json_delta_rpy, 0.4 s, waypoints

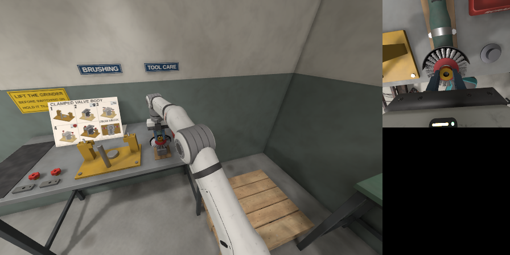R 591 427 925, -1 0 -100, 37 -93 0, 31. Base. Camera 13 162 1367, 85 12 -52, 14 -99 0

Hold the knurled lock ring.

{"arm": {"position": {"x": 0.7, "y": 0.7, "z": 0.8}, "rotation": {"roll": -0.4, "pitch": -0.3, "yaw": -56.4}, "grip": 0.00}, "base": {"forward": -0.9, "left": 0.0, "turn_left": 0.0}}
